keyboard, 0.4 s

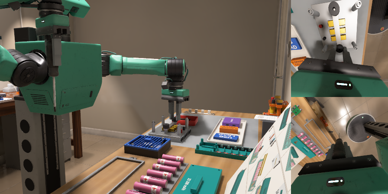R -259 5 710, -1 100 0, -71 -1 70, 29. L 122 244 1025, 0 100 0, -74 0 67, 22. Base. Camera 309, 0 15 99, 100 1 0

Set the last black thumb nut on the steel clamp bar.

R> x29 L> e50 x22
